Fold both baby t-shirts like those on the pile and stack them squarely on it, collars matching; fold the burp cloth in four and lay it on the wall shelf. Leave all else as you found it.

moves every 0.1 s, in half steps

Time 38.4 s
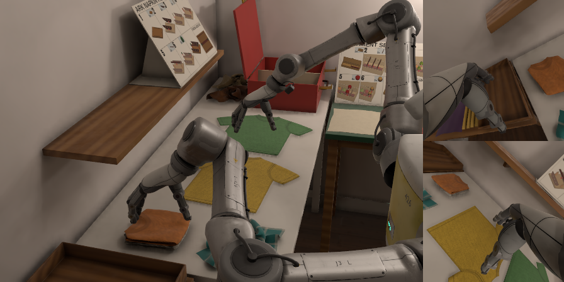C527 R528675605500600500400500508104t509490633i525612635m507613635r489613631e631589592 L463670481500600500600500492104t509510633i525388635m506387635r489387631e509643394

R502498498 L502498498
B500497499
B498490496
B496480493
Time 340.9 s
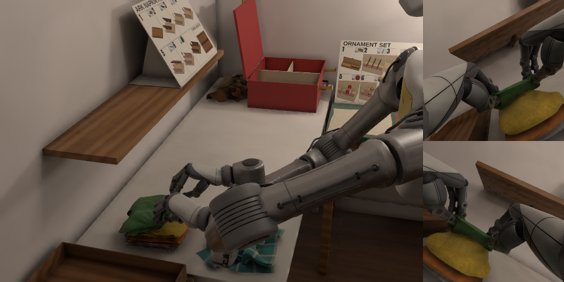C527 R466700544427568494431428511001t516537634i526554636m507556638r489552632e591692594 L459700519440568542565572475000t517460634i527445636m505444638r489448631e509632422

R521528497498500488500t506542478 L521528497496500487500t505461479e499502504
R516522498499500490500t506542478 L516522498495500489500t505461479
R510512499499500492500t506542478 L512514500t505461479
R506504499t506542478 Lt505461479
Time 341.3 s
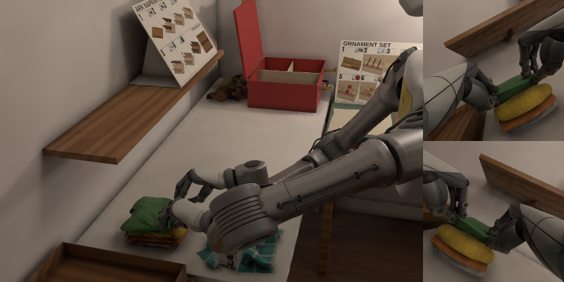C527 R468704544432573493427433512001t516537634i526554636m507556638r489552631e593693595 L462704519444573540569567473000t517460634i527445636m505444638r489448631e509633422

Rt506542478 Lt505461479
Rt506542478 Lt505461479
Rt506542478 Lt505461479
Rt506542478 Lt505461479
Rt506542478 Lt505461479
Rt506542478 Lt505461479
Rt506542478 Lt505461479
Rt506542478 Lt505461479
Rt506542478 Lt505461479
R504498501t506542478 L504498499t505461479
R506498499t506542478 L507498497t505461479
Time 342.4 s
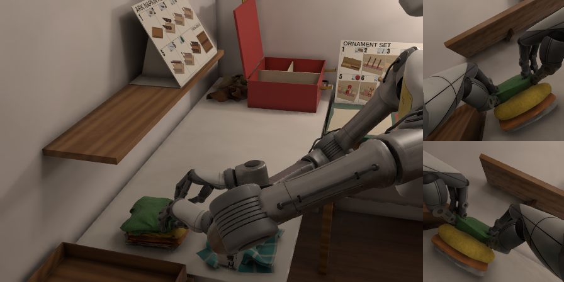C527 R469704544432573493427433512001t516537634i526554636m507556637r489552631e593693595 L462704519444573540569567473000t517460634i527445636m505444638r489448631e509633422

R511500495t506542478 L511498494t505461479
R513500494t506542478 L513500494t505461479
R513498494t506542478 L513500496t505461479
R509498495t506542478 L508498497t505461479
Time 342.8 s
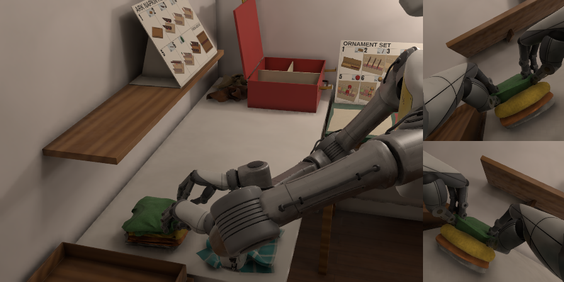C527 R471704542432573493427433512001t516537634i526554636m507556637r489552631e594694595 L464705517444573540569567473000t517460634i527445636m505444638r489448631e509633421

Rt506542478 Lt505461479
Rt506542478 L504498499t505461479
Rt506542478 Lt505461479
Rt506542478 Lt505461479
Rt505542479i492475487 L502498500t505462481
R504496501t504533485i495483492m499490493r500505501 L502496500t503470487i494518492m500511493r500495501
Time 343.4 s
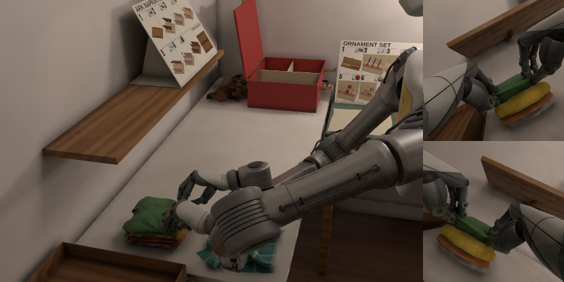C527 R471705542432573493427433512001t516537634i526554636m507556637r489552631e594694594 L464705517444573540569567473000t517460634i527445636m505444638r489448631e510633421

R504494503t500508496i499507500m500510499r499519502 L502494500t499494497i498497499m501490499r500481502
R504492503t497485500i500524500m500523498r500531502 L504492501t497517501i499478500m501479499r500468502
R504490501t496478501i500526499m500520499r500522500 L504490499t496523501i500474500m501477498r500478499
R504490501t496477501i499523499m500518499r500509498 L504490499t496524501i498477498m501481498r500491498
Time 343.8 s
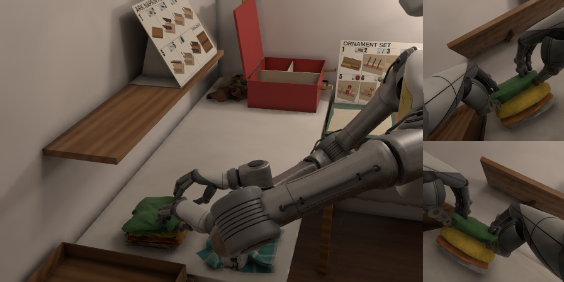C527 R471703542432573493427433512032t515527634i525574636m507576636r489580634e594694595 L464704517444573540569567473031t515473634i526426637m506425636r489420633e510633420

R506492501t498491500i499510500m500508500r500504498 L504490499t498510500i499490499m500492499r500496498
R506492501i500502500e495494507 L504492499t500502500i499498500
R506492501t500501500 L502492498t500498500i500501500
R504490501t500501500 L504492499
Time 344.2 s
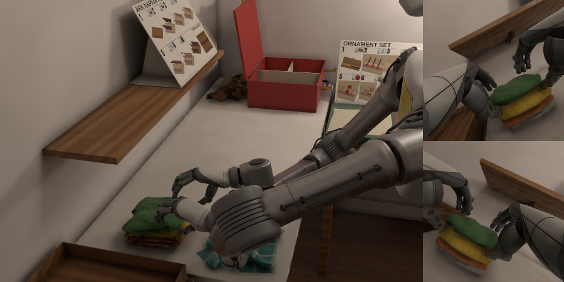C527 R472702542432573493427433512050t513518634i525584636m507583636r489583632e594693596 L465702516445573540569567473050t513482634i524416636m506417635r489417631e510632419

R504492501i500499500 L504490501
R504492501 L506490499
R506492501 L506492499
hold
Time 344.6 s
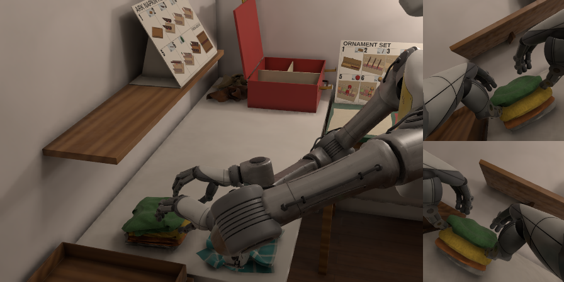C527 R472701542432573493427433512049t513518634i525583636m507583636r489583632e594693597 L465701516444573540569567473049t513481634i524417635m506417635r489417631e510631418

R504496499
hold
hold
R512496500 L513496496e498492502
R523494497500500498500 L522494491498500498500
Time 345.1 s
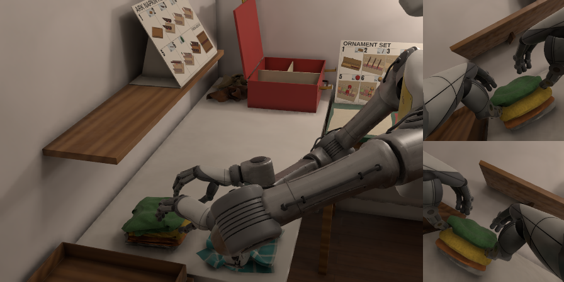C527 R473701542432573493427433512049t513518634i525583636m507583636r489583632e594693597 L466701516445573540569567473049t513481634i524417635m506417635r489417631e510630418

R535488497501502494500 L533488484497500493500
R543482498500502488500 L537482479494498489500
R540470502501504480500 L533470479488496482500
R531462507502504472500e466470523 L523462481483496475500e496434485
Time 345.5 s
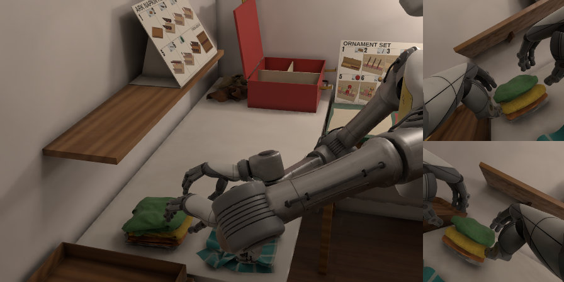C527 R481697542438579494422439513049t513518634i525583636m507583636r489583632e596693599 L473697512450579536575560472049t513481634i524417635m506417635r489417631e510625414

R522454513501506466500e448458523 L512454484480496471500e495416491
R516452518501506462500 L504452486480498471500e497408493
R514448518501504462500 L502450488480500471500
R512448518501504464500 L501450490480500471500
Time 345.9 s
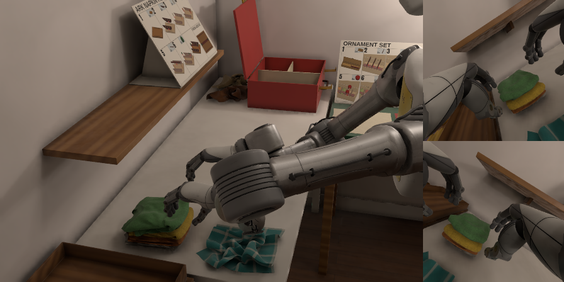C527 R485689545459591496410460516049t513518634i525583636m507583636r489584632e586684603 L474689508467591524585539466049t513481634i524417635m506417635r489416631e510608412

R508458517500504470500 L499458492483500475500
R504468513501502478500 L499466496488500482500
R503480508
R502490502 L502492500
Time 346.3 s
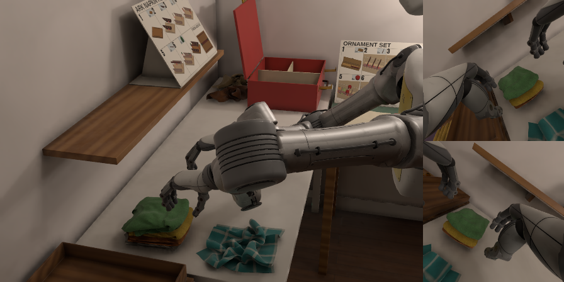C527 R487683548474597497405475517049t513518634i525583636m507583636r489584632e579678604 L474683507480597516590525463049t513481634i524417635m506417635r489416631e511596412

hold
hold
R497502495496498497500 L499502506501502496500
R489508490493496493500 L496508512501504490500
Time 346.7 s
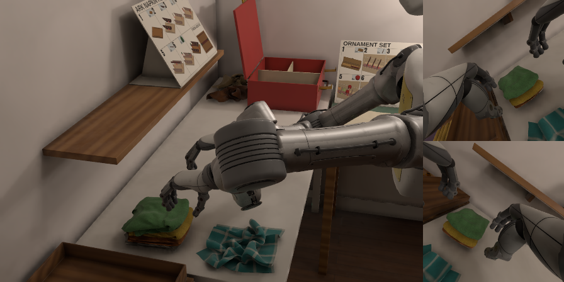C527 R486683548475597497405476517049t513518634i525583636m507583636r489584632e578677604 L475683507480597516590524463049t513481634i524417635m506417635r489416631e511596412

R482516483489492490500 L491514519504508486500
R477524478488490488500 L489522523505510482500
R475528478488492486500 L489528523503508482500
R477530480488494486500 L491530523503506482500e489506531
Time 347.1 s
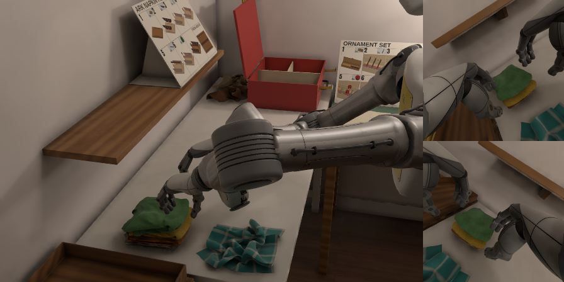C527 R482688543485598488402486513049t513518634i525583636m507583636r489584632e575677601 L472688511494598519590514458049t513481634i524417635m506417635r489416631e510597415

R480532483492496487500 L491532521498504484500
R484536488494498487500 L491534519496502485500
R485536490498498488500e486490484 L491536517495502489500
R489542490497500490500e490494486 L494542511495500491500
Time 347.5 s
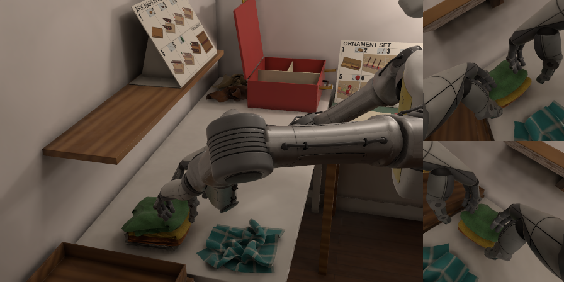C527 R478696539495598483401497511049t513518634i525583636m507583636r489584632e572677597 L470696515505598517590503456049t513481634i524417635m506417635r489416631e507598422

R495542495499500494500 L499544506
R502544500 L504544501498500498500
R506534501 L506534499
R506524499 L508524499
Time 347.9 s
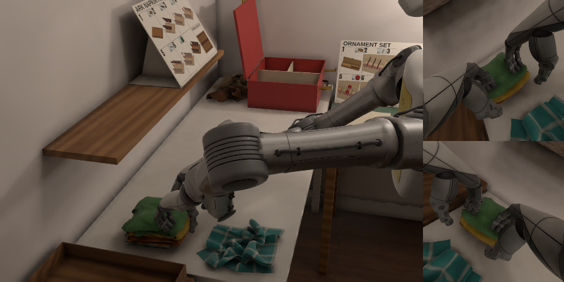C527 R477705539498598483401500511049t513518634i525583636m507583636r489584632e573678596 L470705515508598516590500455049t513481634i524417635m506417635r489416631e506604425

R506512499 L506512501
hold
R502500500m500499500
hold
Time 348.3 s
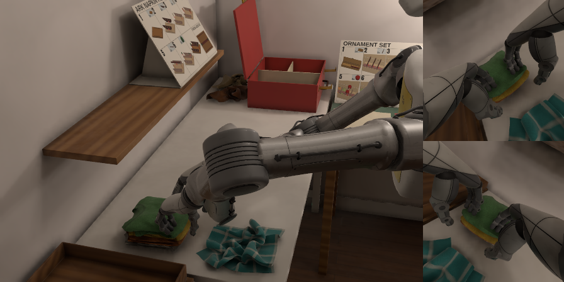C527 R478706539498598483401500511048t513518634i525583636m507583636r489584632e574679596 L471706516508598516590500455049t513481634i524417635m506417635r489416631e506606425

R502498500
R502490500 L502490500
R502478500m500500499 L502478500
R500464502 L500464502e501464510
R495454503 L495454503e501460510
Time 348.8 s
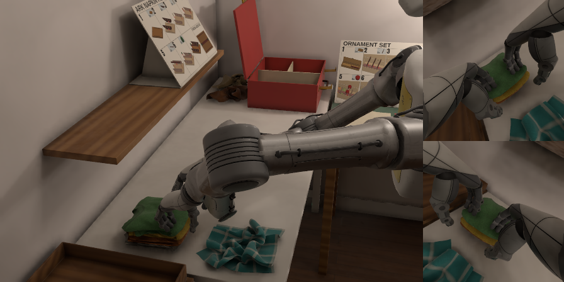C527 R477703538498598483401500511048t513518634i525583636m507583635r489584632e573678596 L471703516508598516590500456049t513481634i524417635m506417635r489416631e506602425

R483458508 L483458506e500464514
R468468512m500500501 L468468510e499472524
R458480514 L456480514
R451484515 L451484517
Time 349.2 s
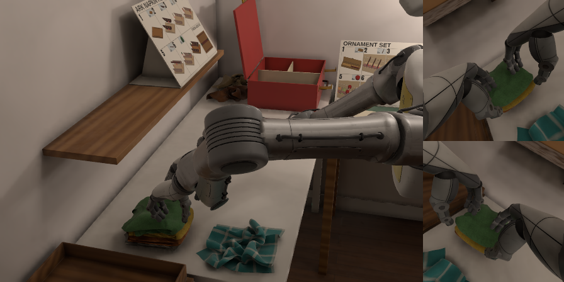C527 R471696540498598483401500511048t513518634i525583636m507583635r489584632e568673596 L464696517508598516589500455049t513481634i524417635m506417635r489416631e506596428

R451490515500500500500 L453490515
R453494515 L454494514498498500500
R453498515500502498500 L454500514498498498500
R453502515499500496500 L451502515497500495500
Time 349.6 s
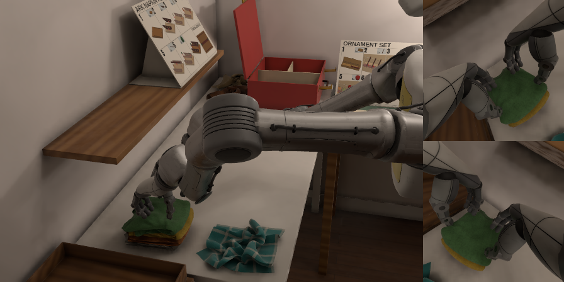C527 R461695543500598483401502511048t513518634i525583636m507583636r489584632e562667593 L454696520509598515590498456049t513481634i524417635m506417635r489416631e505594436

R460504512499500494500 L458502514497500495500
R470502510 L470500512e497498546
R485500506 L485498506498500500500e498504526
R498498502500500500500
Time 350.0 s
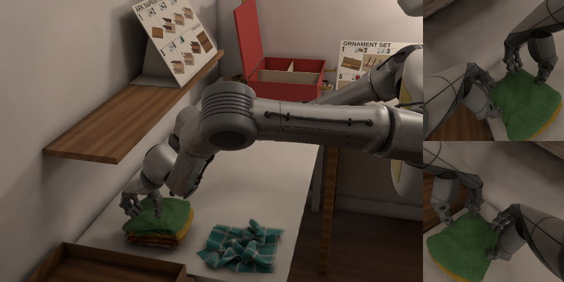C527 R454696545503598482401505511048t513518634i525583636m507583636r489584632e557662589 L447696523512598513589495456049t513481634i524417635m506417635r489416631e505593445

hold
hold
R502504500 L502506500
R502512500 L502512500
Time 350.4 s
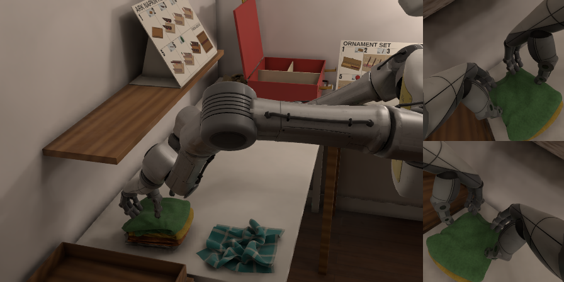C527 R454696545503598482401505510048t513518634i525583636m507583636r489584632e557662589 L447696522512598513589495455049t513481634i524417635m506417635r489416631e505593445

R502520500 L502520500
R502524500 L502524500
R502528500 L504528501
R502528502 L502528500
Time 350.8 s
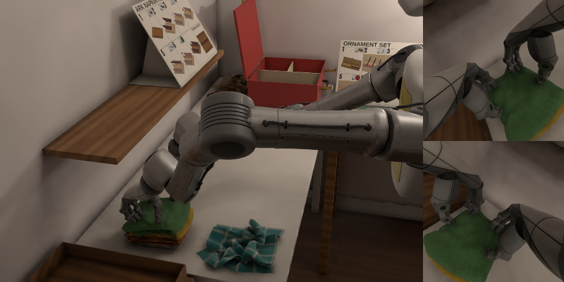C527 R454702545503598482401505511048t513518634i525583636m507583636r489584632e558664588 L447702522512598513589495455049t513481634i524417635m506417635r489416631e504598444

R500522502 L502522500
R500514502 L502514502
R502506500 L502506502
L504502501
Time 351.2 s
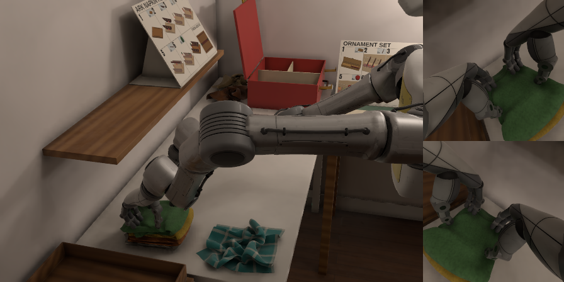C527 R453706545503598482401505511048t513518634i525583636m507582636r489584632e558665587 L446705523512598513589495456049t513481634i524417635m506417635r489416631e503602445

Rm500501500
hold
hold
R504488501 L502488500
R504472501 L504472499
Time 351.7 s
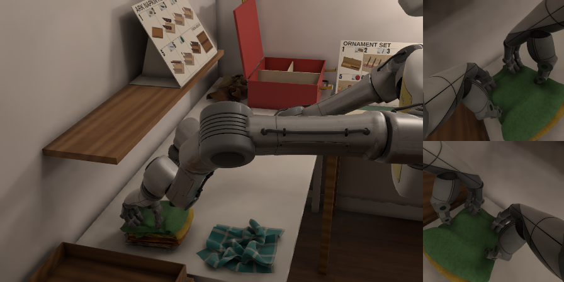C527 R453705545503598482401505511048t513518634i525583636m507583635r489584632e558665587 L446705523512598513589495456049t513481634i524417635m506417635r489416631e503601444

R510452501e492480513 L509452493
R518438501502502502500 L516440488500498502500
R533440499504502503500 L524442473497498504500
R545454496508502503500 L534454458497498508500e510466457
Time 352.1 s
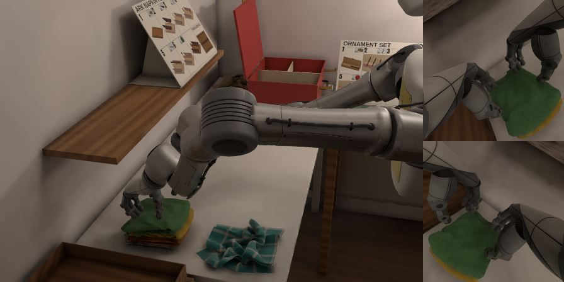C527 R456694545502599483401504512049t513518634i525583636m507583636r489584632e559663591 L449694520510599513590496456049t513481634i524417635m506417635r489416631e505593439

R553468498510504503500 L540466447495496507500e514472443
R557474496510504503500 L541474441495496507500e515482441
R557478496508504503500 L541480439495496507500
R557480496508506503500 L539482439495496507500
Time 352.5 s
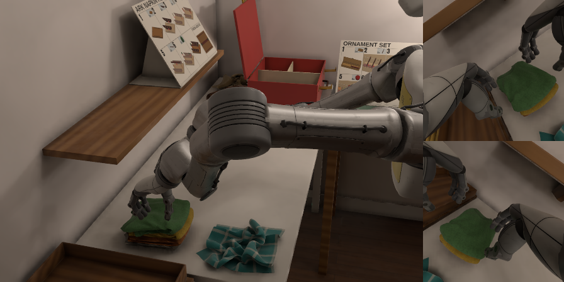C527 R467688545498599490401499515049t513518634i525583636m507583636r489584632e563667596 L456688508503599510591501459049t513481634i524417635m506417635r489416631e509588425

R557484498508508501500 L537484439493496505500
R557486500508508501500 L535486436493494505500
R556490502508508501500 L533490436493494505500
R557492500508508501500e513510508 L531492436495494505500e523510439
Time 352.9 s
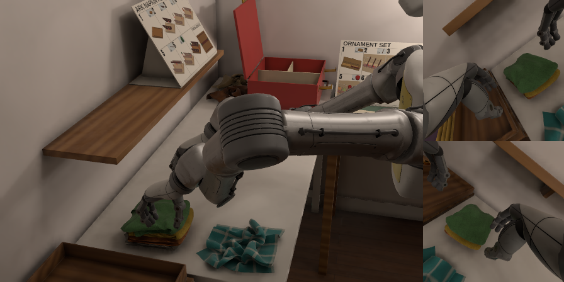C527 R478686545495600495402496520049t513518634i525583636m507583636r489584632e567670598 L463686495498600506593504463049t513481634i524417635m506417635r489416631e513586412

R546494501508508501500e509506505 L526494445495496503500
R534498501506506499500e506504503 L520496458495496503500
R520500503 L511500477
R510500503500502498500 L505500493
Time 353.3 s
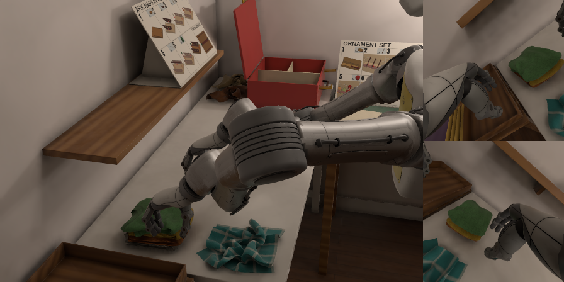C527 R485685545494600500403494524049t513518634i525583636m507583636r489584632e569672599 L467685485495600504594506465049t513481634i524417635m506417635r489416631e517588404

hold
hold
hold
hold
hold
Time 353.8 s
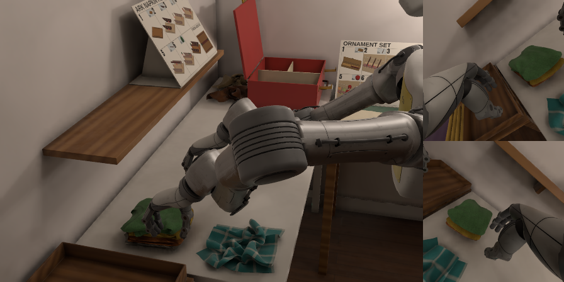C527 R486685545495600499403495525049t513518634i525583636m507583636r489584632e569672599 L467685485495600503594505465049t513481634i524417635m506417635r489416631e517587404

L504496503
hold
L504498501
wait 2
B498499500
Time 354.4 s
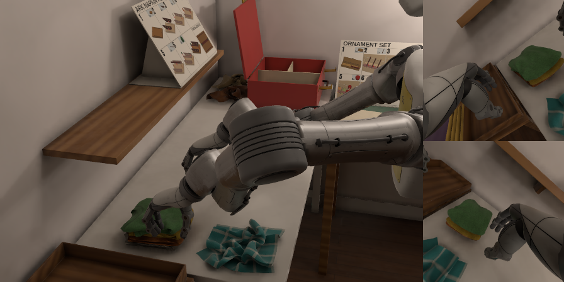C527 R485685545495600499403495525049t513518634i525583636m507583636r489584632e569672599 L467685485495600503594505465049t513481634i524417635m506417635r489416631e517587404

B490493500
B477484500
B465476500
B456470499
